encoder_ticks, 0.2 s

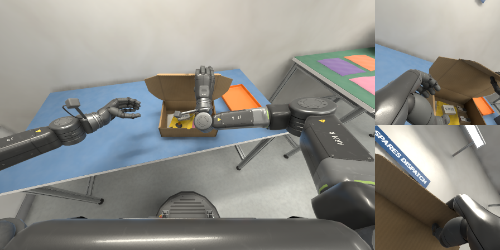R joints 79 26 -106 104 -43 -91 108, 580 -48 1079, 98 0 -22, 22 1 98, 0, tips 16 46 120, 19 61 125, 4 62 125, -13 62 123, -28 85 110. L joints 60 83 -80 123 -8 -5 161, 443 211 1013, 22 -91 -36, -97 -23 0, 50, tips 15 -14 124, 21 -80 125, 4 -79 125, -13 -80 122, -28 -82 110. Torso joints 308. Base. Head 0 52. Camera 80 2 1391, 60 0 -80, 0 -100 0
2944,2339,845,3236,1562,1012,3277,0,16,46,120,19,61,125,4,62,125,-13,62,123,-28,85,110,2726,2993,1135,3450,1953,1997,3877,50,15,-14,124,21,-80,125,4,-79,125,-13,-80,122,-28,-82,110,308,0,0,2048,2047,2636

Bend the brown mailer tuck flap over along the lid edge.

2955,2351,866,3265,1623,1031,3249,26,15,25,123,20,72,124,5,74,124,-12,72,122,-28,95,107,2727,2993,1134,3451,1954,1996,3876,51,15,-14,124,21,-80,125,4,-79,125,-13,-79,122,-28,-82,110,308,0,0,2048,2047,2635
